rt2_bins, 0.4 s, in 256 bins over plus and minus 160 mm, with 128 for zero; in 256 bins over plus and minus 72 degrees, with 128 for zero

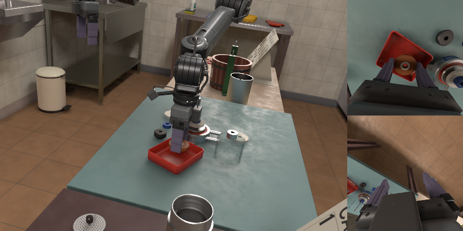R 370 -212 240, 0 0 -100, -50 -87 0, 94. L 507 235 54, 0 0 -100, -98 -18 0, 57. Camera 1213 516 492, -83 -36 -43, -45 89 12

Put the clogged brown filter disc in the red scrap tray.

0 128 128 128 128 128 128 0 128 128 124 128 128 128 114
